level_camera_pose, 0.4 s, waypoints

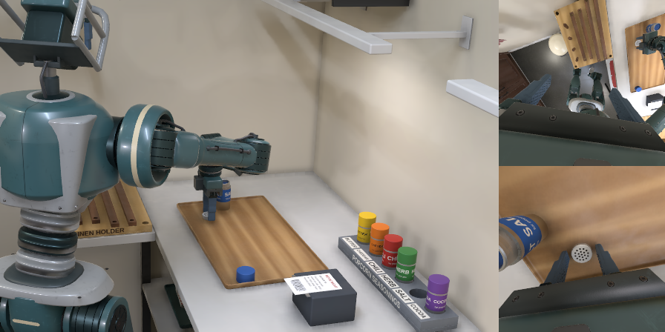R -81 908 2050, -1 100 -1, 28 0 -96, 50. L -461 416 1991, 0 100 0, 97 0 -23, 110. Base. Camera 933, 1 35 94, 100 -4 0
R480727762499600499528500404050 L385604748500600500597500477110 B500500500

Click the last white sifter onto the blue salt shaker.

R480727763499600499528500404010
